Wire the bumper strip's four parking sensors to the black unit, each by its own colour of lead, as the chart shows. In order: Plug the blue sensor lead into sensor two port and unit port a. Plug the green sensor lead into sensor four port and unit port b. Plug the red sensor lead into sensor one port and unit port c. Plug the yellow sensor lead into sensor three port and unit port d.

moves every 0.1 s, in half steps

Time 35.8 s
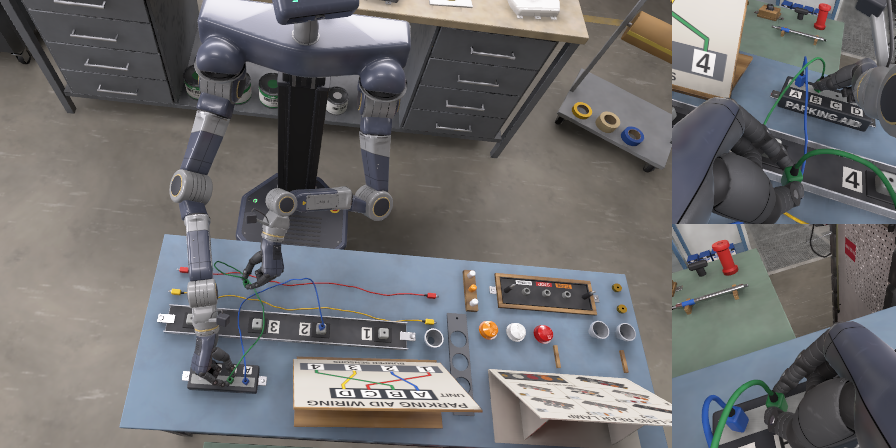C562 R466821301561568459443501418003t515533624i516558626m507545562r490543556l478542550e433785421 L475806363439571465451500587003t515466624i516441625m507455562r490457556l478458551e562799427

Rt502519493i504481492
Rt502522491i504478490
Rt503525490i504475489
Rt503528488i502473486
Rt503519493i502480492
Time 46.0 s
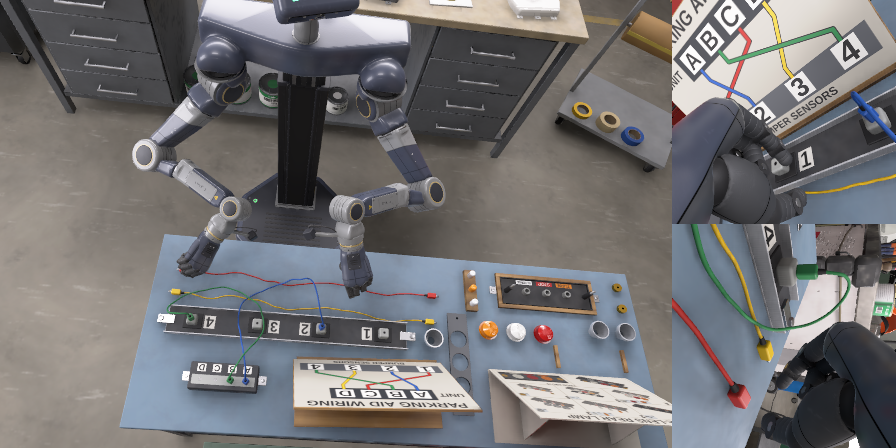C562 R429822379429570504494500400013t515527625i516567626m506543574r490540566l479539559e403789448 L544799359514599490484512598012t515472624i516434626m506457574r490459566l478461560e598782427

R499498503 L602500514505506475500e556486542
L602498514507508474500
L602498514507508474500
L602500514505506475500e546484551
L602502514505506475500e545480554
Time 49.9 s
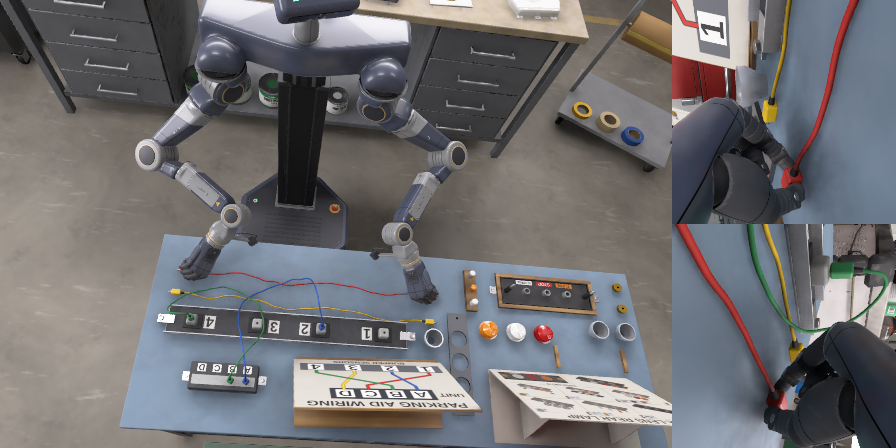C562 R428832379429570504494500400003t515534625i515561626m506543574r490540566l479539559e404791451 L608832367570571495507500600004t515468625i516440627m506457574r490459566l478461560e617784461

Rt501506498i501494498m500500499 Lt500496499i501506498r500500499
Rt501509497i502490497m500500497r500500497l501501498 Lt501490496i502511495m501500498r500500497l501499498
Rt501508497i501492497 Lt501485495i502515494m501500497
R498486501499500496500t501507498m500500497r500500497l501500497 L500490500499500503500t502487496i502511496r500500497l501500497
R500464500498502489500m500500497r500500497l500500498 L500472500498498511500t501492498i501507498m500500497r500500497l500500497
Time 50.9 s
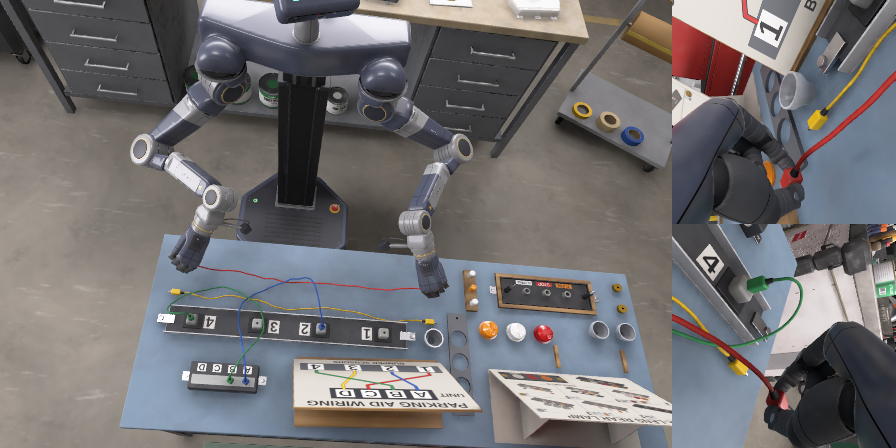C562 R429809375452588501485493401002t515534624i516560626m506544567r490541560l479540554e401789450 L607815365547588495497507600004t515468624i516442625m507457566r491460559l479460554e620780463

R506426472490510466500m500500498r499501499l500501499e504488476 L492440491491490534500m500499498r499499499l500499499
R508438464487510465500e507488474 L493442493491490534500
R511454455487510465500 L492444491492490536500
R515470442488510467500 L489448490492488536500
R517484431488510467500 L485456488491488534500
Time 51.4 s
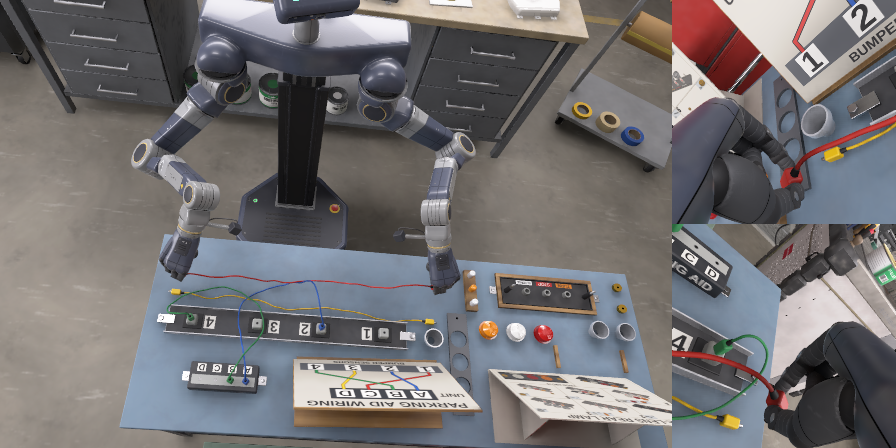C562 R434797362482598494473490404002t515534624i516560626m506544565r490541559l478541553e404786443 L603801362517598491484511598004t515467624i516442625m507456565r490459558l478459553e621778462

R521494426487510465500i501492498r500501499 L479466483491490534500
R523498425487510465500t501510497i502491497m500501499r500501498l500500499e521498474 L473478477491490534500
R522500424487508465500t501511497i502489497m500501498l500500498 L466488474491490534500
R519500423487508465500t501513496i502488496r500501498 L463494472491490534500
R520502425485510467500t502514495i502487495 L461500470491490534500e482518480
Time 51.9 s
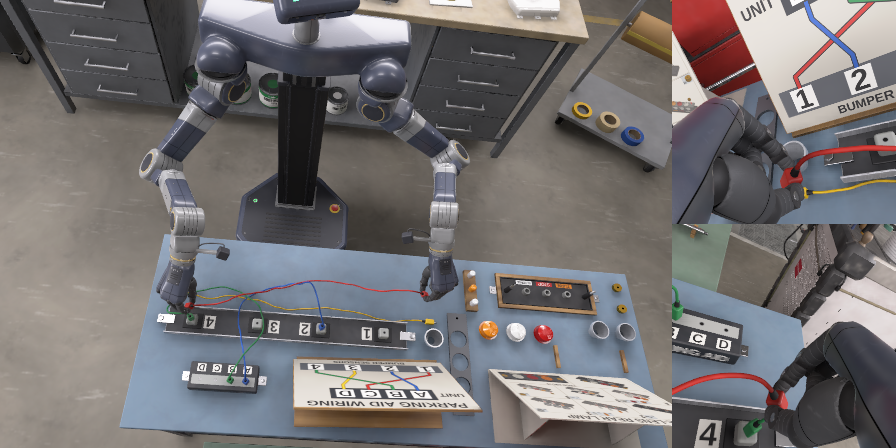C562 R441797340514598484461490408002t515535624i516560626m506545564r490543557l478541551e410785435 L593797355485598484471511595004t515467624i516442625m507456565r490459558l478459553e618781457

R522502424485512467500t502515495i502485495m500500499 L463508469491490534500e480522484
R521504426488510467500 L465516472491490534500e476530492
R521512429488510467500 L468526476491490534500e470538498
R517526434485510467500 L472536480490490535500e467544507
R515542442485510467500 L476548482490488535500
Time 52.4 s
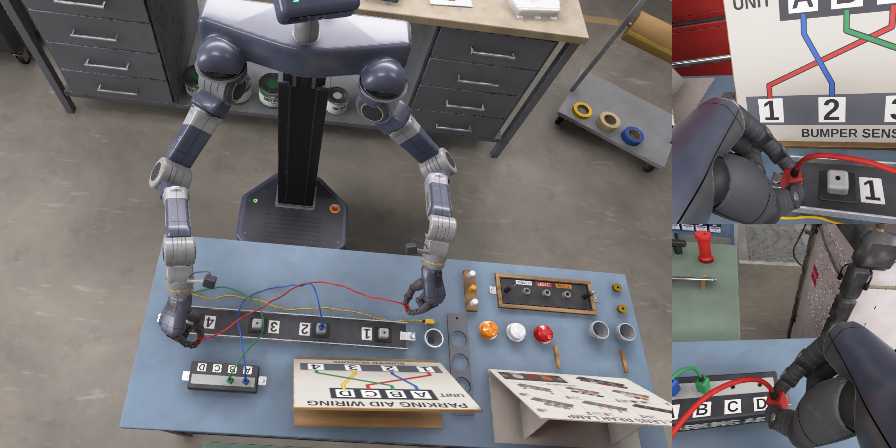C562 R448800320541587471450495413002t515535624i516559626m506545563r490543556l478541551e418785429 L584804347456586474459507591004t515467624i516442625m507456565r490459558l478459553e611790456

R513556451486510468500 L480552487491488534500
R511568459488510470500 L481552489492490532500
R508566468490508473500 L485546488493492526500
R504552481492506481500 L487534492496494519500
R501532490495504489500 L492520498498496511500
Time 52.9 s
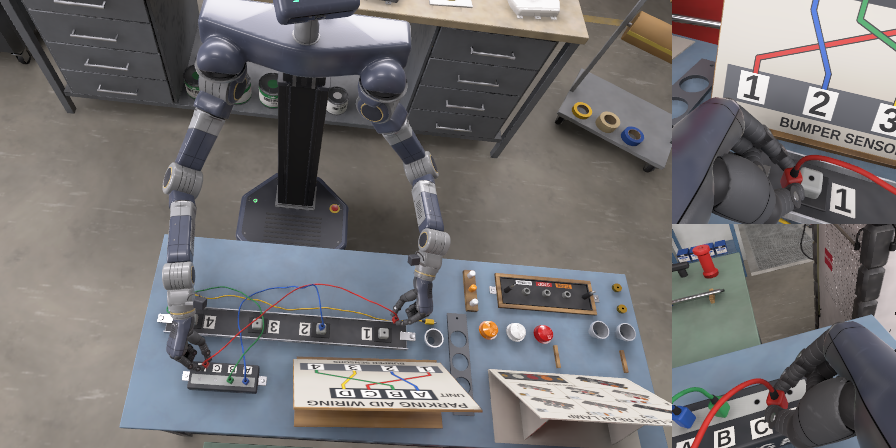C562 R451815310558572461444500417002t515535624i516559626m506545563r490543556l478541551e425790429 L579816343439572466451500587004t515467624i516442625m507456565r490459558l478459553e601801460

R501512497t502513496i502488495
Rt502508498i501492497
Rt502507498i501493498m500500501 Lt502494498r500499500
Ri501493498r500500501l501500501
R502500499499502498500t501507498m500500502 L495500496
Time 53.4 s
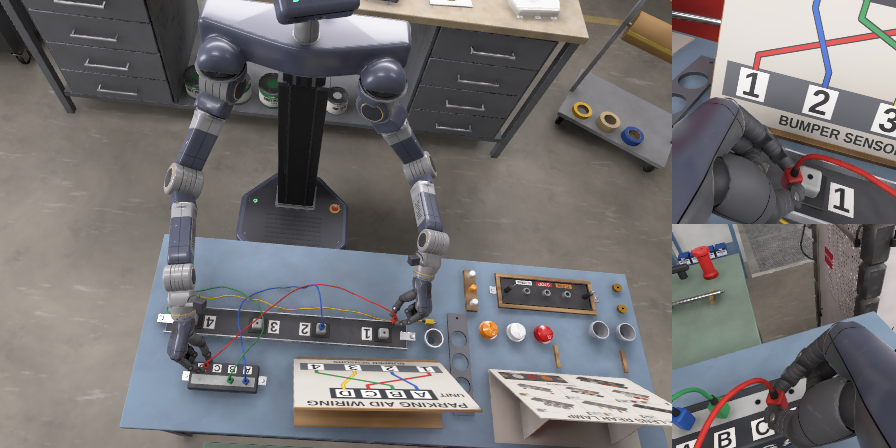C562 R451816309558571460443500417003t515534624i516560626m506545564r490543556l478541551e425791429 L579816343439571465450500587004t516468624i516442625m507456565r490458558l478459553e600801460

R508502490 L490500488499500503500
R515504483499500498500 L484500479501500504500
R520502475498498497500 L479502475502500506500
R518504476498500497500 L480504477
R515506483 L485504484501500502500e504488481
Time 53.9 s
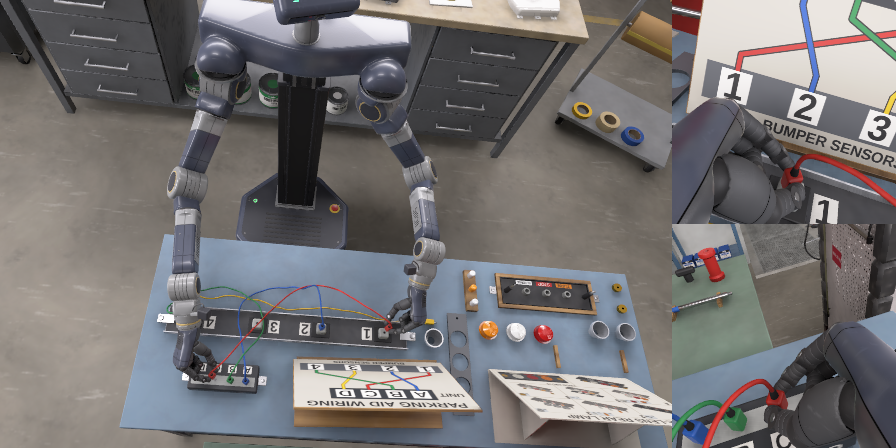C562 R456818303560569459443501418003t515534624i516560626m507545565r490543557l478541552e429788425 L574817337436569466451497587004t516468624i516442625m507456565r490458558l478459553e600800455

R509506492499500498500 L489506490501500502500
R503506498 L495506496
R500510500 L497508499
R501512502 L498510501
R499510503 L498510504
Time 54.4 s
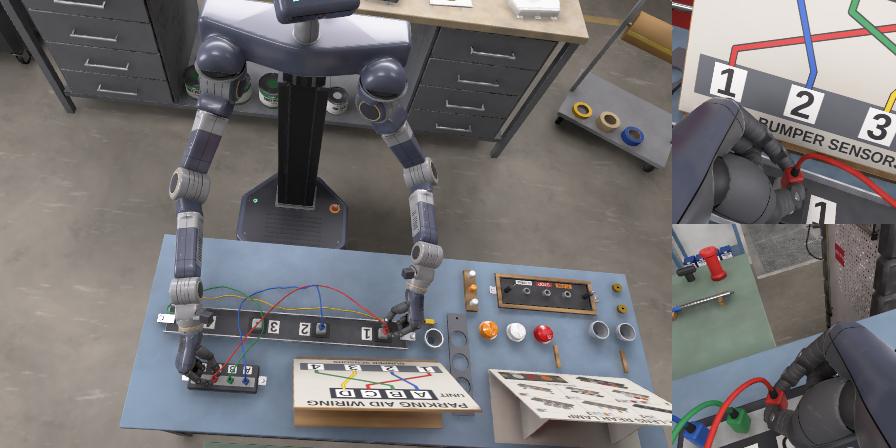C562 R457820302560568459443500418003t516534624i516560626m507545565r490543557l478541552e431786423 L573819336436569466451497587004t516468624i516442625m507456565r490458558l478459553e600799454

Rt501508498i501492498
R501506504502500499500t500510497i501491497 L498504501t501492498i501507498r500500499
Rt500511497i501489497m500500499r500500499l500500499 Lt501491498i501508497m500500499r500499499l500500499
Rt501512496i502488496 Lt500489498i501510497m500500498r500499498
Rt501514496i502487496m500500498 Lt500488497i501511496l500500499
